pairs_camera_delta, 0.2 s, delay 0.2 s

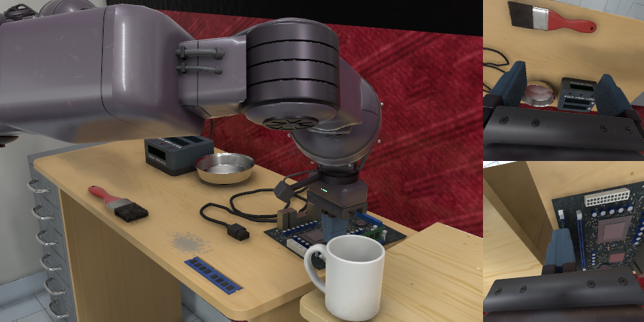R 161 125 917, 1 94 33, -53 -28 80, 0. L -291 -117 1147, 2 94 34, -62 -25 74, 94. Camera 488, -2 -94 -34

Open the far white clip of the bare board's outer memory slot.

R: position x=+9 y=-4 z=+5 rotation rx=+0.0 ry=+0.0 rz=-0.2 | L: position x=-1 y=-1 z=-1 rotation rx=+0.0 ry=+0.0 rz=-0.1
